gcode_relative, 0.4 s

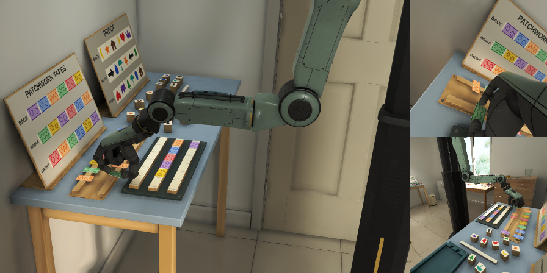R 589 182 830, 4 4 -100, 100 4 4, 20, tips 23 28 129, 23 83 131, 8 52 84, -13 49 75. Base. Camera -183 1212 1565, 40 -81 -43, -89 -45 3

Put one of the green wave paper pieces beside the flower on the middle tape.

G91 G1 X-32.5 Y-12.5 Z6.3 A3.4 B-0.9 C-23.3 S17.7
